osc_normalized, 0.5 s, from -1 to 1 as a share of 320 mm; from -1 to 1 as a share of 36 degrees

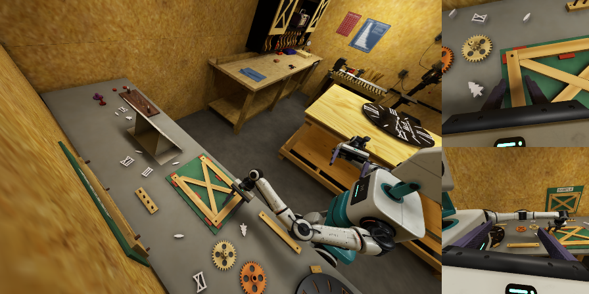R 270 14 387, -4 99 -16, 98 0 -21, 128. L 598 481 58, 1 53 -85, 100 -2 0, 54. Base. Camera 550 877 930, 33 -59 -74, -72 -66 21

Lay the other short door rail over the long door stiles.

[0.000, 0.000, 0.000, 0.000, 0.000, 0.000, -1.00, -0.073, -0.068, 0.128, -0.038, 0.037, -0.422, 0.15, 0.000, 0.000, 0.000]
